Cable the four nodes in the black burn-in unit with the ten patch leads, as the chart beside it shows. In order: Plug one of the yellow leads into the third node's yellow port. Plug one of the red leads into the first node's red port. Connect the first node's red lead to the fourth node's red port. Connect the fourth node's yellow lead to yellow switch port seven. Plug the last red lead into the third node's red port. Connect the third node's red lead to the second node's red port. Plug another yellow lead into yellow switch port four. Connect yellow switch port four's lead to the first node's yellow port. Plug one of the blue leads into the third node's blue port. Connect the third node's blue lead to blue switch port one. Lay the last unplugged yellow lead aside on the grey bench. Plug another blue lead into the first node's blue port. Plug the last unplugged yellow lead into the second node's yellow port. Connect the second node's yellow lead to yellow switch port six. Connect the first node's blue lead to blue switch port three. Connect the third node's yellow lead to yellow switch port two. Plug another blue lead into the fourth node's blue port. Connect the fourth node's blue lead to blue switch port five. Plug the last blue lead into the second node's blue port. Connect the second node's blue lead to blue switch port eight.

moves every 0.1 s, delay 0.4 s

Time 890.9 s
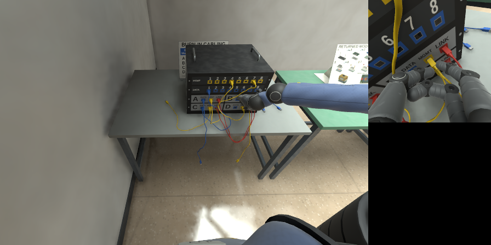C546 R595663445514563577578541453000t500500668i515524677m485476619e672563320 E486546

R498498506
R498498506t500499498
Rt500494499
Rt500491500
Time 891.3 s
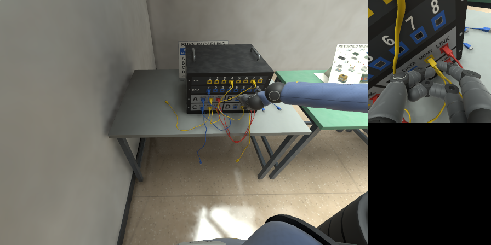C546 R594663445514563576578540453000t500501668i515526677m485476620e671563321 E486546

Rt500494499
Rt500500497
R497496500t500507495
R498496495t500510496
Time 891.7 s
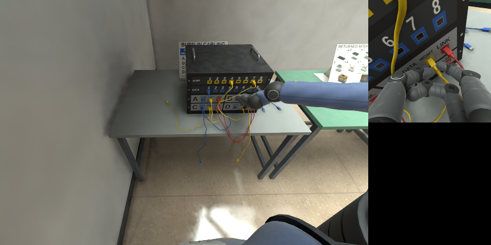C546 R594663446515563576578540452000t500497667i515523676m485475619e670563323 E486546

R499497494t500517492
R499497495t500519491
Rt500520488
Rt500518487
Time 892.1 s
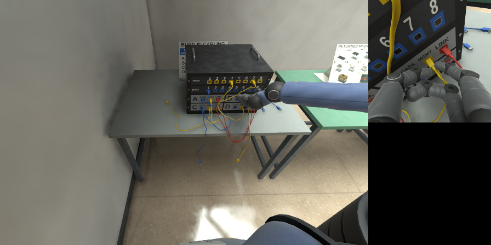C546 R594663446515563576578540452000t500494665i515520675m485475619e671563322 E486546

Rt500504498
Rt500498503
Rt500495504
Rt500495503
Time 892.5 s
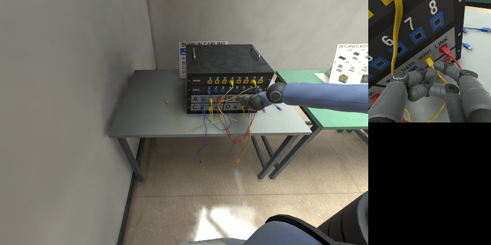C546 R595662444514563577578540452000t500506661i515517675m485476619e672563320 E486546

Rt500495500
Rt500494499
Rt500482507i500509499
Rt500484507i500511500
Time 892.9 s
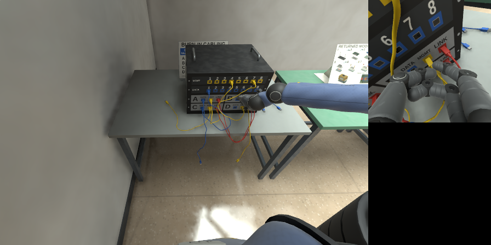C546 R595662444514563576578540452000t500503664i515514674m485476619e672563320 E486546

Rt500483507i500513502
Rt500494503i500517504
Rt500500501i500518503
Rt500504498i500510502
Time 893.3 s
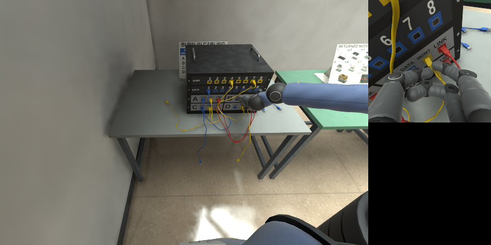C546 R595662444514563576578540452000t500492667i515515673m485475619e672563320 E486546

Rt500504498i500503502
Rt500503498i500498501
Ri500498501
Rt500501499
